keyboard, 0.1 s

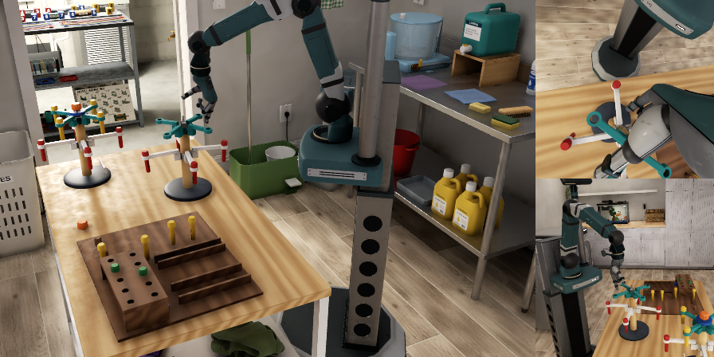R -242 687 1853, -54 79 28, 70 61 -37, 70, tips 15 -12 123, 15 101 125, 6 43 75. Base. Camera 978, 0 46 89, 100 0 0

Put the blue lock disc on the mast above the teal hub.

> r16 s14 e5 j1
